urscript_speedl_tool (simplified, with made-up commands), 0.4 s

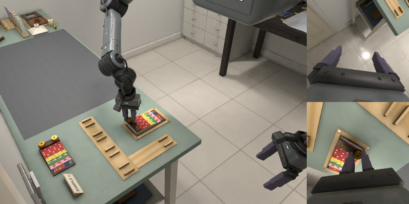R -118 781 823, 0 100 1, -98 0 18, 24. L 317 657 461, -48 88 4, 11 1 99, 94. Base. Camera 830, -1 64 77, 100 2 0

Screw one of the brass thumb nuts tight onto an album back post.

right: speedl(in_tool([0.001, -0.002, 0.000, -0.01, 0.01, 1.97]), a=5)
right: rq_move(218)
left: speedl(in_tool([0.000, 0.000, 0.000, 0.00, 0.00, 0.00]), a=5)
left: rq_move(0)
set_base([0.000, 0.000, 0.000])
